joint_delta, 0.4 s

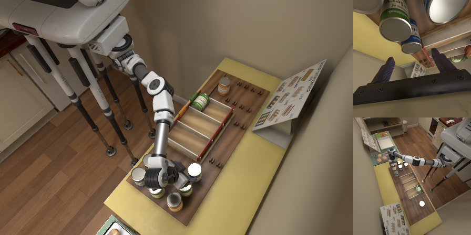R joints 24 104 112 52 90 109 45, 747 -382 167, 23 54 -81, -91 41 1, 86. Torso joints 677. Base. Camera 905 -682 1093, -28 48 -83, 91 42 -6

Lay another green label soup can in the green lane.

R584449520358529469559500
